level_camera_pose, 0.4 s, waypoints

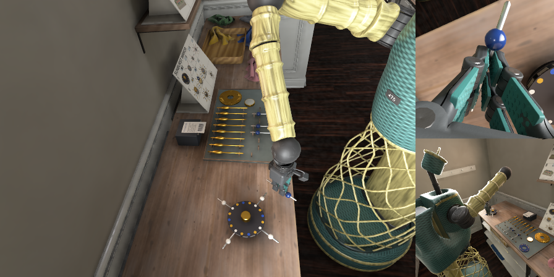R 164 873 515, 0 100 0, -73 0 -69, 4. Camera 966, -9 73 67, 99 13 0
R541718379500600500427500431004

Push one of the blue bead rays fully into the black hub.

R542718366500600500477500403000
